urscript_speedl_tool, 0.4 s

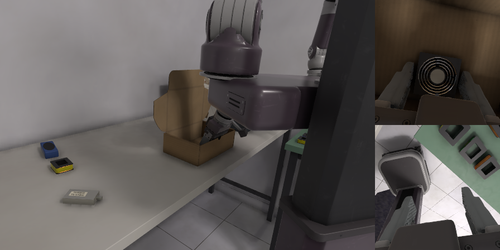R 528 198 961, 4 99 -15, 97 0 26, 72. L 103 354 859, -30 92 24, 63 0 78, 71. Base. Camera 379, 2 30 95, 100 -7 0

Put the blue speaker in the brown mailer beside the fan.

speedl(in_tool([0.000, 0.000, 0.000, 0.00, 0.00, 0.00]), a=5) # right
rq_move(60) # right
speedl(in_tool([0.023, 0.000, -0.054, 0.00, 0.00, 0.00]), a=5) # left
rq_move(63) # left
set_base([0.000, 0.000, 0.000])
